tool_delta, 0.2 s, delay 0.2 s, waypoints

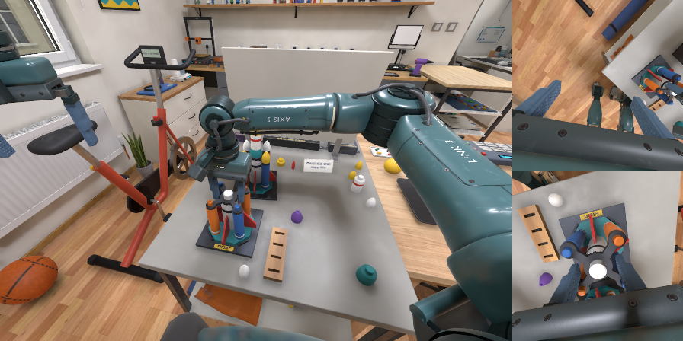R -69 350 347, 0 100 0, -98 0 22, 56. L -346 164 284, 0 100 0, 95 0 30, 110. Base. Camera 487, 0 62 79, 100 0 0

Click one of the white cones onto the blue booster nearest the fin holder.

R500498481500500500500 L500500500 B500500500
